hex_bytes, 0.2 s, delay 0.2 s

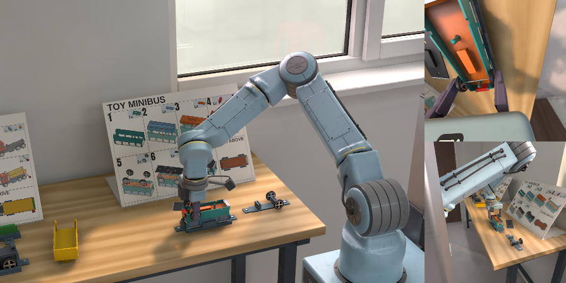R -49 962 1579, -1 100 1, 35 1 -94, 65. Camera 1016, 0 43 90, 100 0 0

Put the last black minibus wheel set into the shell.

8028148008008008001C4
